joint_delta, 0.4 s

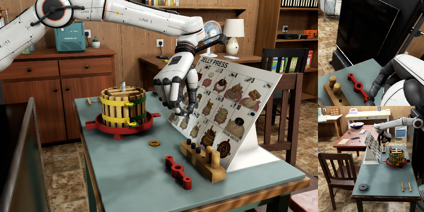R joints 18 49 55 -78 122 102, 632 -351 145, 7 -25 -96, -91 -41 5, 1, tips 24 50 154, 26 80 156, 9 63 92, -14 59 82, -31 59 74. Torso joints 400. Base. Camera 225 -959 414, 44 84 -31, 89 -46 0

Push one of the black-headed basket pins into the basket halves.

R428409587480580506499t501503498i501497498m500500500r500500500l501499501 B500500500
